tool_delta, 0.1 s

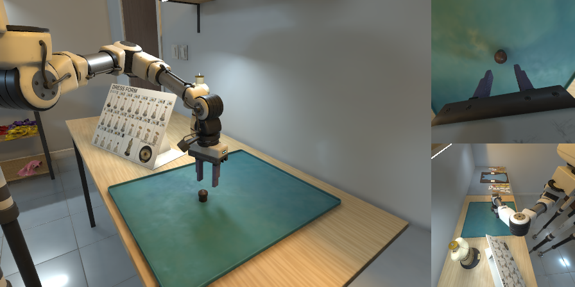R -18 382 655, 0 100 0, -82 0 58, 47. Base. Camera 447, 1 37 93, 100 -2 0

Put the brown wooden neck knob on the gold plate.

R512500514500500500500
